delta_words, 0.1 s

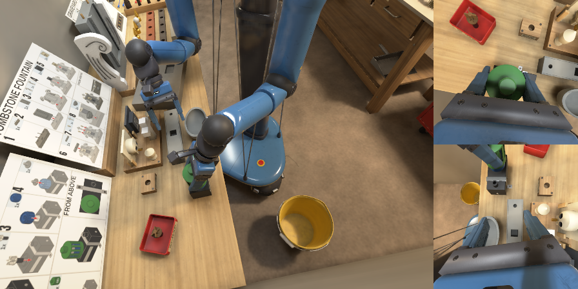R -229 557 452, 19 87 -46, -92 0 -39, 75. L -154 606 268, -47 88 -12, -23 0 97, 66. Base. Camera 1518, -11 84 53, 99 13 0

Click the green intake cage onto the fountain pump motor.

R right 0 L down 3 close 10 B500500500
